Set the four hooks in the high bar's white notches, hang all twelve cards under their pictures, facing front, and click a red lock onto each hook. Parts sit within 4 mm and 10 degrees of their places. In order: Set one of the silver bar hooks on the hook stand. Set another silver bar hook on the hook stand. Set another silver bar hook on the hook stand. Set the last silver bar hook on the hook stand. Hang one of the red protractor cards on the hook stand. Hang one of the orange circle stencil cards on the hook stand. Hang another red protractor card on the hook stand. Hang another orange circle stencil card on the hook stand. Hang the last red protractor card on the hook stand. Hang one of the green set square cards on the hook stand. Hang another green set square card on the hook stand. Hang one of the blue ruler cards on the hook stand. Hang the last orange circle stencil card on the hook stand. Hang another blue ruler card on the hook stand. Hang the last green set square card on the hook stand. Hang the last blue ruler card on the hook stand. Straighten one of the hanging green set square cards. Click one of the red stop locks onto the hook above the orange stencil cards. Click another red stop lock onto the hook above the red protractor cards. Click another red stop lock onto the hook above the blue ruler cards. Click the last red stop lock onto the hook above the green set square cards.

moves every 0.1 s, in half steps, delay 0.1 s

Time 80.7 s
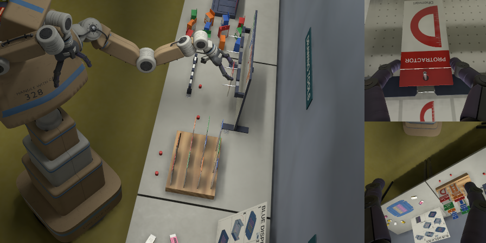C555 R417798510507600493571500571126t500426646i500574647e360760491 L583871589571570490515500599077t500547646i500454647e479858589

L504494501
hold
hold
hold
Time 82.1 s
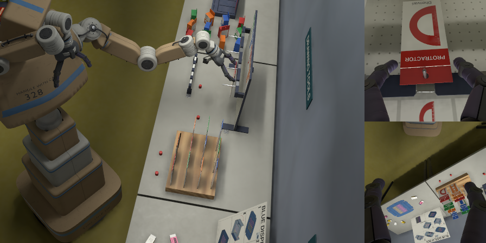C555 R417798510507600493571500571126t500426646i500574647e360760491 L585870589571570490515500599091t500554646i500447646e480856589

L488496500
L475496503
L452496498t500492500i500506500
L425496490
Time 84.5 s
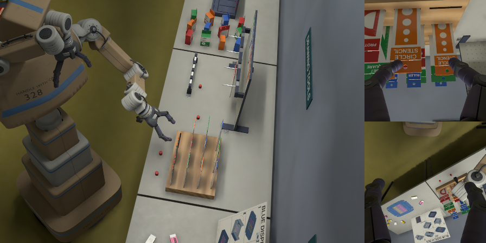C555 R417798510507600493571500571126t500426646i500574647e360760491 L510882506570570489515500599074t500546646i500455646e468869575

L492514457
hold
hold
L496496501500500500500
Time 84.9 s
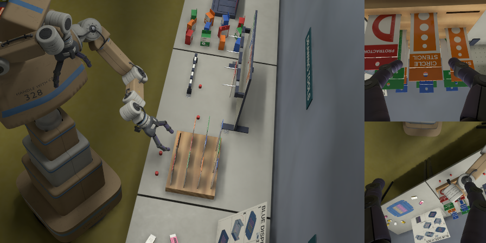C555 R417798510507600493571500571126t500426646i500574647e360760491 L509886498570571489516500599074t500546646i500455646e467867569

hold
hold
L506500499
L515504496
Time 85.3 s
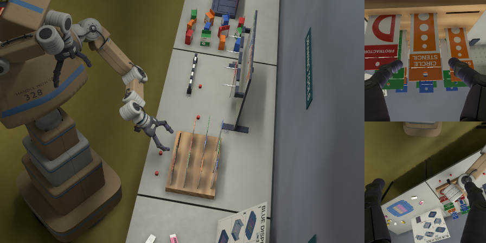C555 R417798510507600493571500571126t500426646i500574647e360760491 L509886498570571489515500599074t500546646i500455646e467867568

L527506495
L531506494
L527504497
L518500498
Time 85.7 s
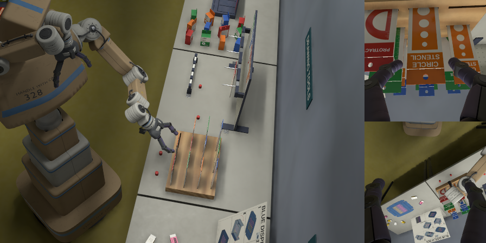C555 R417798510507600493571500571126t500426646i500574647e360760491 L515888497570571489515500599074t500546646i500455646e468866568

L508498499
hold
hold
Lt500496500i500505500
hold
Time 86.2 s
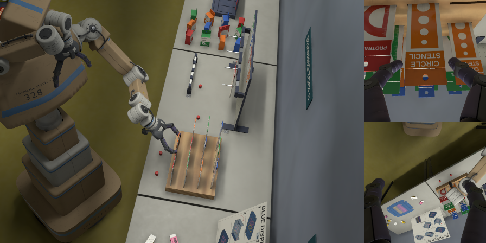C555 R417798510507600493571500571126t500426646i500574647e360760491 L517888497570571489515500599074t500546646i500455646e468866568

Lt500495500i500505500
Lt500495500i500505500
Lt500495500i500505500
Lt500495500i500501500
Lt500497500i500505500
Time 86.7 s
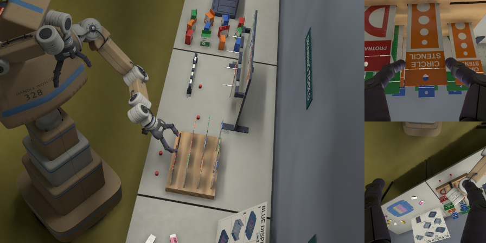C555 R417798510507600493571500571126t500426646i500574647e360760491 L517888497570571489515500599063t500540646i500460647e468866568

Lt500494499i500512499
Lt500491498i500518497
hold
Lt500488498i500517497
Li500516498
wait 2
L498488500
L498476500
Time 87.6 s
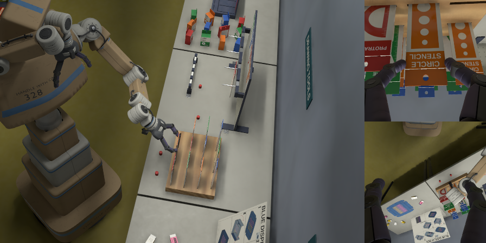C555 R417798510507600493571500571126t500426646i500574647e360760491 L517888497570571489515500599061t500539646i500462647e468866568

L496460499
L496446501
L498438504
L500436512
